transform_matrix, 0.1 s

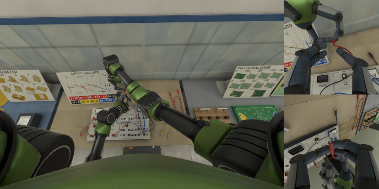R 501 123 210, -29 -53 -80, -1 -83 55, 6, tips 0 -12 128, 12 11 130, -12 12 130. L 450 136 225, 89 8 -44, -9 -93 -35, 23, tips 0 21 145, 12 -19 146, -12 -19 146. Base. Head 0 62. Camera 96 1 905, 47 0 -88, 0 -100 0
right matrix: 0.956 -0.010 -0.292 0.501 -0.170 -0.833 -0.526 0.123 -0.238 0.553 -0.799 0.210; gripper: 0.006; thumb: 0.000 -0.012 0.128; index: 0.012 0.011 0.130; middle: -0.012 0.012 0.130
left matrix: 0.440 -0.091 0.893 0.450 -0.350 -0.934 0.077 0.136 0.827 -0.346 -0.443 0.225; gripper: 0.023; thumb: 0.000 0.021 0.145; index: 0.012 -0.019 0.146; middle: -0.012 -0.019 0.146
base: 0.000 0.000 0.000
head: 0.000 1.082

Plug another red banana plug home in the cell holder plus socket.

right matrix: 0.956 -0.011 -0.292 0.501 -0.170 -0.833 -0.526 0.123 -0.237 0.553 -0.799 0.210; gripper: 0.000; thumb: 0.000 -0.007 0.126; index: 0.012 0.007 0.127; middle: -0.012 0.008 0.128
left matrix: 0.441 -0.091 0.893 0.450 -0.349 -0.934 0.077 0.136 0.827 -0.346 -0.443 0.225; thumb: 0.000 0.020 0.145; index: 0.012 -0.020 0.146
